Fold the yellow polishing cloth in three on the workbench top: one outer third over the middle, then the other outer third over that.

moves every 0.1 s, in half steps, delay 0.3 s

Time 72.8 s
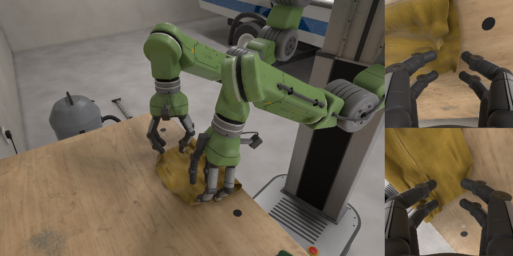C535 R486615393500599486400500499035t518475647i518526647m482525646r482474646e538584449 L505614355474596492529500404036t518526647i518474647m482475647r482525647e587585388

R457490470500520500500 L447490483501542491500
R457494468500522500500 L446496485501546491500
R467496474499518502500 L457496489500540496500
R482496487 L479494496501522498500
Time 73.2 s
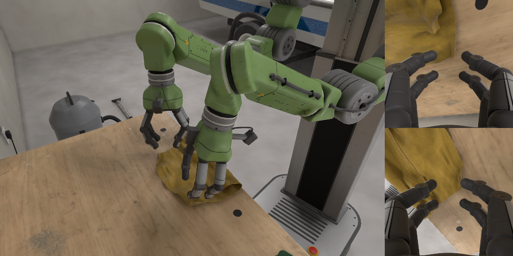C535 R481610390500599486400500503035t518475647i518526647m482526646r482474646e534579446 L500609352475597495519500402036t518526647i518474647m482475647r482525647e582576385

R499496497499504502500 L499496502
L507496504499500502500
hold
hold
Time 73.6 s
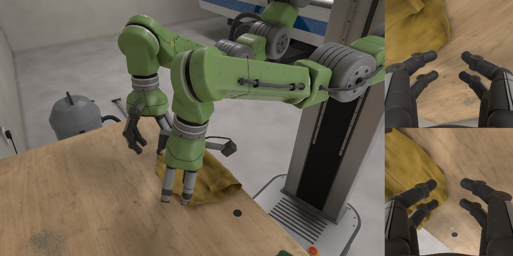C535 R473609385498599486401500515035t518475647i518526647m482526646r482474646e529577441 L490609350480598502493500400036t518526647i518474647m482475647r482525647e573560381

R506512499500488500500t500504500i500495500m500496500r500503501 L511512498499486497500t500495500i500505500m500504500r500496500
R508522498500478500500r500504501 L520524498500474496500t500496499i500506499m500506499r500494499
R510532499500478500500m500496500r500504500 L521534501500474496500t500486495i500520493m500520493r500480493
R507532500499486502500t500505499i500492498m500493498r500507498 L516534501499482497500t500499500i500501500m500501500r500499500
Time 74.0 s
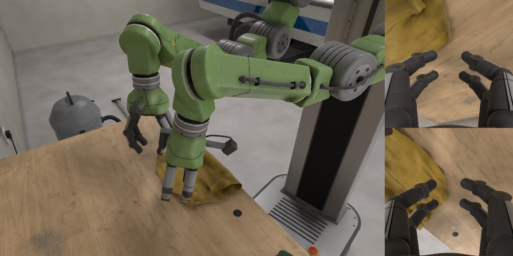C535 R474609385498599486401500516035t518475647i518526647m482526646r482474646e529577441 L491609350479598501493500400036t518526647i518474647m482475647r482525647e574561381

R504532500t500501500i500499500m500499500r500502500 L509532501499492497500t500493498i500510497m500510497r500491497
R504530500500498500500i500501500 L506532502t500505502i500492503m500492503r500508503
R504528500 L503528502t500504502
R502522501t500499500 L504520500t500505502
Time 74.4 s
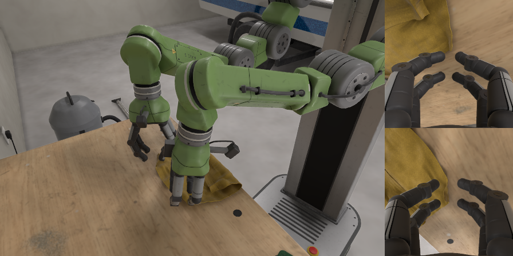C535 R475615384500599486400500503024t518480646i518520647m482520646r482479646e530580441 L494615350482598498509500400013t518516644i518487643m482487643r482513643e575566382

R502510501 L504510500r500503501
hold
Li500498501
hold
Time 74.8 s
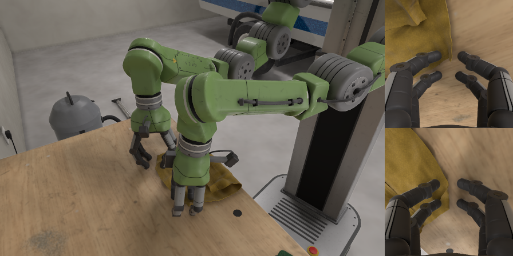C535 R475621384500599486400501502025t518480646i518520647m482520646r482479647e530583442 L494621350483599498510500400024t518520646i518481646m482480646r482520646e575567382

Rt500502500i500497500m500498500r500502500 Lt500498500i500501501m500502500r500498500
R504504500t500504500i500495500m500496500r500505500 L502504504t500496500i500503500m500504500r500496500
R506504502t500504500 L503504507r500496500
R509504501t500504500i500495500m500496500 L503504507t500496500i500504500m500504500r500496500
R509504501t500504500i500495500m500496500r500505500 L503504507t500496500m500504500r500496500
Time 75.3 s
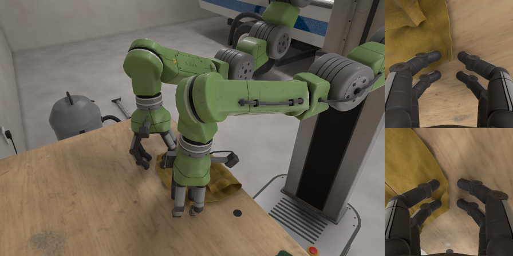C535 R475621384500599486400500502025t518480646i518520647m482521646r482479646e530583442 L494621350483598498510500400024t518520646i518481646m482480646r482520646e575567382

R509504501t500504500i500495500m500496500 L504504509t500496500i500503501m500504500r500496500
R509502501t500504500i500495500m500496500r500504500 L504504509t500496500i500503501m500504500r500496500
R509502501t500504500i500495500m500496500r500504500 L504504509t500496500i500503500m500504500r500496500
R509502501t500504500i500495500m500496500r500504500 L504504509t500496500i500504500m500504500r500496500
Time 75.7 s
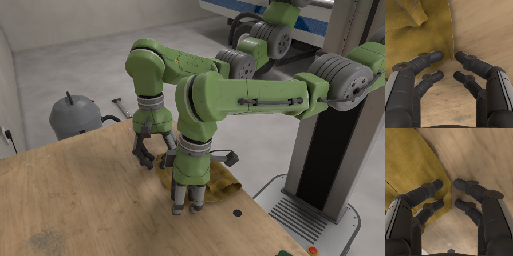C535 R476621384500599486400500502013t518485646i518514647m482516646r482484646e531584442 L494621351483599498510500401015t518516646i518484646m482485646r482516646e575568383

R511502502t500504500i500495500m500496500r500504500 L504504509t500496500m500504500r500495500
Rt500504501i500495500m500496501r500504501 L502504508t500496500i500503501m500504500r500495500
R508502503500500500500t500504501i500495500m500496501r500504501 L503504507t500496500i500503501m500504500r500495500
R506504502t500505499i500494499m500495500r500504500 Lt500496500i500504500m500505500r500495500
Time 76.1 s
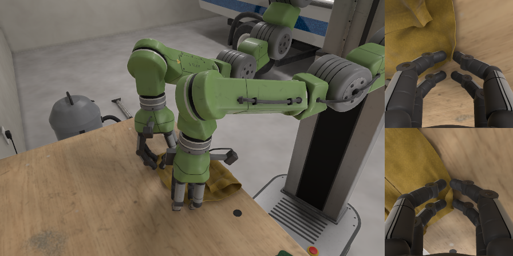C535 R477621384500599486400500502002t518490646i518508647m482512646r482489646e532584442 L494621352483598498510500401006t518511646i518489646m482489646r482511646e575569384

Rt500507499i500494499m500494500r500506500 Lt500495500i500504500m500505500r500495500
Rt500507499m500494500r500506500 Lt500494500i500505500m500506500r500494500
Rm500493499r500507499 Lt500493499i500506500m500507499r500494499
R504506500t500505498i500493497m500495498r500505498 Lt500496498i500504498m500505498r500495498
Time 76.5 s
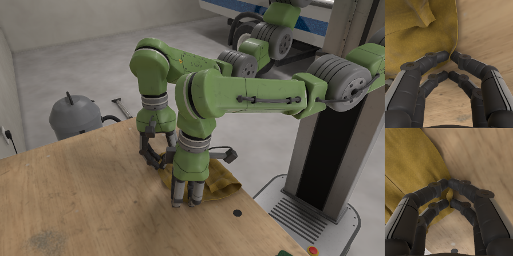C535 R478621384499599486400500502000t518493648i518506648m482509647r482492647e532585442 L494620353483598498510499400000t518509647i518493647m482493647r482506647e575569384

R504504500t500513494i500480491m500483492r500516492 L502506504t500483492i500521489m500522488r500477488
R503500499t500523487i500466480m500469482r500530482 L502502504t500472484i500535477m500537475r500463475
R502492501t500532478i500455465m500457468r500542468 L503494502t500466477i500544466m500545464r500455463
R503484502t500533476i500454462m500455465r500544465 L503486502m500544465r500456464
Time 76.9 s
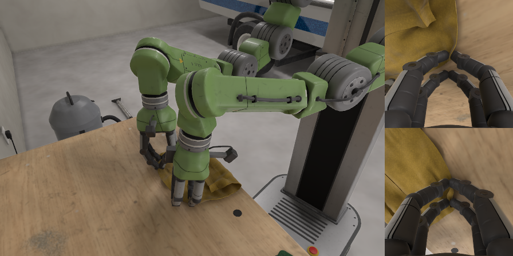C535 R478620384499599486400500502000t518495648i518507649m482509648r482493648e532584442 L494620353483598498510499400000t518508648i518493648m482494648r482506649e575568384

R503478502 L504478500
R504478500m500456466 L506476502t500472482i500536475m500537473r500462472
R503482502t500532478m500459468r500541467 L506482502t500478488i500528483m500530482r500469481
R504486500 L504486500t500482491i500523488m500524486r500475486
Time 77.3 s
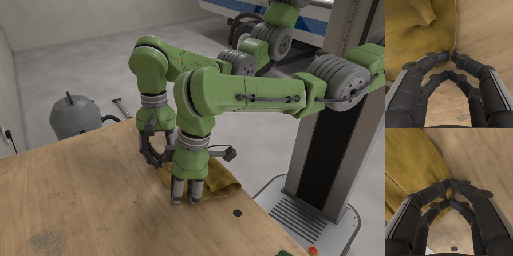C535 R478619384500599486400500502000t518497647i518506649m482505646r482496647e532584442 L493619353483599498510500400000t518507647i518495647m482495647r482504648e575568384

hold
hold
Rt500498499i500499498m500500501r500499500
Rt500497499m500501500 Lm500525486
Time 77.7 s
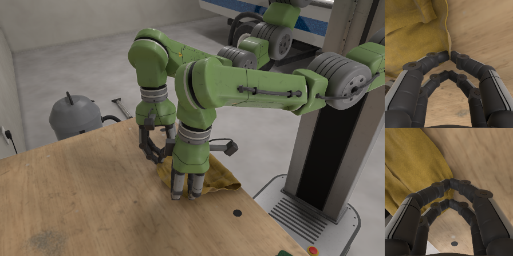C535 R478616384500599486400500502000t518497647i518506649m482505646r482496647e532582442 L494615353483599498510500400000t518507647i518494647m482495648r482505648e575567384

Ri500500498r500499499
Rt500504497i500493496m500494496r500507496
R503498502t500504498i500493497r500506497
Rt500507497i500489495m500490495r500510495 L505498503
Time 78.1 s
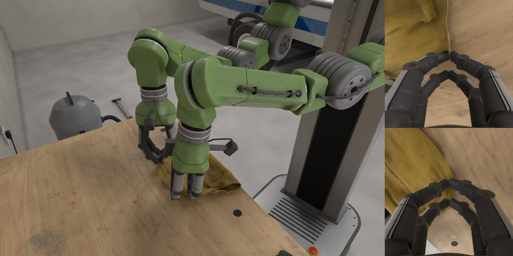C535 R478616384500599486400500502000t518494647i518507648m482507647r482493648e532582442 L494616353483599498510500400000t518507648i518494647m482495648r482505648e575567384

Rt500503499i500494498m500495498r500506498
Rr500505498
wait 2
R508502503t500501499i500497498m500498499r500503498
R511506502t500492500i500507500m500507500r500493500
R511512502t500482500i500517500m500517500r500483500 L504498500
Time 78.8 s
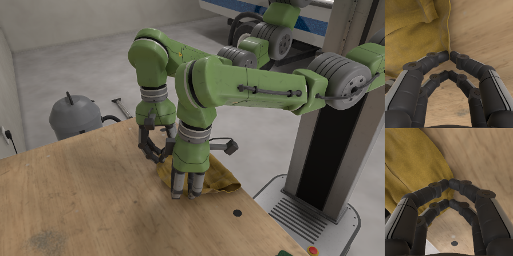C535 R478616384500599486400500502000t518494646i518506647m482506646r482494647e532582442 L494616354483599498510500400000t518507648i518494647m482495648r482505648e575567384

R506514502t500481500i500519500m500520500r500480500
R504514500t500488500m500514500r500486500
R503512499t500496500
R502512501i500502500r500498500
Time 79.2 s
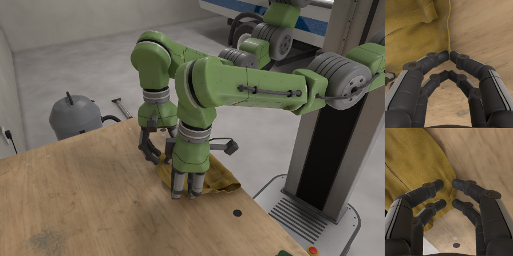C535 R480618385500599486400500502019t518481646i518516647m482516646r482484647e533583442 L494615353483599498510500400000t518507648i518494647m482495648r482505648e575567384

R502512501m500500501
Rt500501500m500499500r500501500
R504504500i500499500
Rm500499500
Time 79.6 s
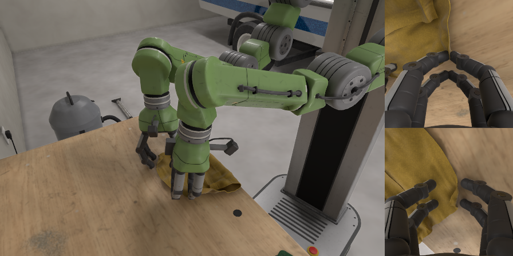C535 R480621384500599486400500502036t518474646i518526647m482526646r482474646e533585443 L494616353483599498510500400000t518507648i518494647m482495648r482505648e575567384

Rt500501500m500498500r500502500
Rt500502500i500497500m500497500r500503500
R504504500t500505500i500495500m500495500r500505500
R508504503i500495500
R511504502t500505500i500495500m500496500r500504500
R511504502t500505500i500495500m500496500r500504500
